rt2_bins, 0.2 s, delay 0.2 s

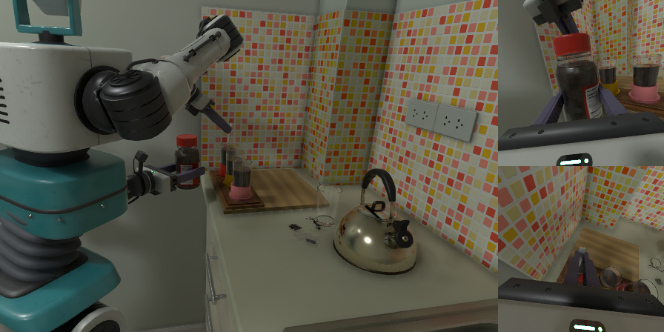R 618 -53 198, 63 -39 -67, -52 -85 0, 9. L 467 -20 87, 99 -16 0, -16 -99 0, 74. Base. Camera -332 -654 437, 84 45 -32, 48 -87 5

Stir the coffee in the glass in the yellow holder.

0 128 128 128 128 128 128 255 128 128 128 128 128 128 127 128 128 128
